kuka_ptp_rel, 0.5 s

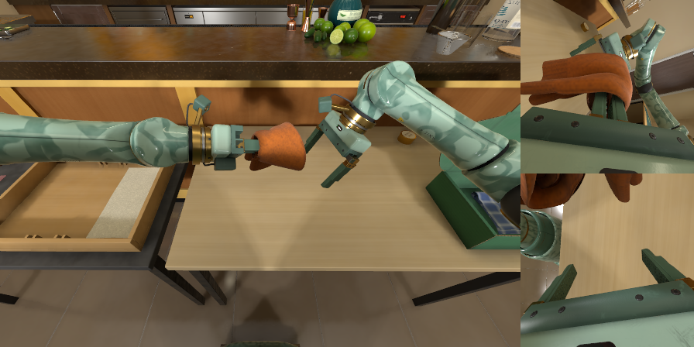R joints 77 39 -59 92 131 -110 -20, 521 -139 174, -12 46 -88, 96 26 0, 110. L joints 106 43 -108 119 -50 0 -174, 480 -24 267, 23 -94 -24, -57 -34 75, 5. Torso joints 259. Base. Head 0 49. Camera 178 0 531, 66 0 -75, 0 -100 0

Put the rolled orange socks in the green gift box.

R: PTP_REL {A1 0.18, A2 0.11, A3 0.02, A4 0.14, A5 0.19, A6 -0.08, A7 0.14}
L: PTP_REL {A1 5.74, A2 -3.24, A3 -9.61, A4 -1.34, A5 -49.69, A6 -1.34, A7 0.40}
L: GRIP(0.0)
SET_torso({t1 -1.3})
